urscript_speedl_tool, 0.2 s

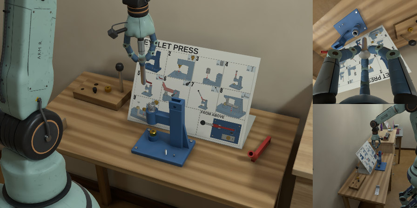R -69 662 1148, 0 100 1, -10 -1 100, 20, tips 0 -18 146, 15 9 147, -17 10 146. Base. Camera 1748, -2 59 81, 100 4 0

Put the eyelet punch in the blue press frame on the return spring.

speedl(in_tool([-0.068, -0.125, 0.093, -0.02, -0.04, 0.00]), a=5)
rq_move(245)
set_thumb([0.000, 0.000, 0.000])
set_index([0.000, 0.000, 0.000])
set_middle([0.000, 0.000, 0.000])
set_base([0.000, 0.000, 0.00])
